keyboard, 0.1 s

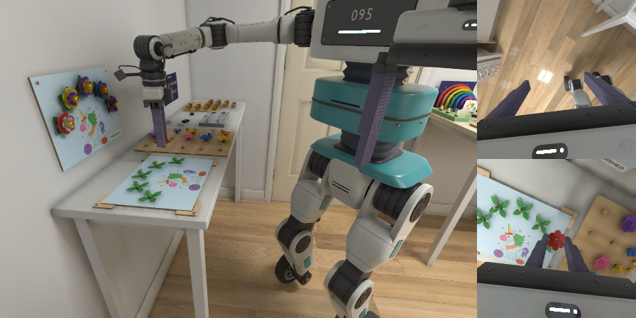R -233 277 675, 0 100 0, -16 0 99, 38. L 212 135 227, 0 100 0, -54 0 84, 128. Base. Camera 352, 1 45 89, 100 -2 0

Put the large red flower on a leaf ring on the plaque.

R> d3 s22 x3
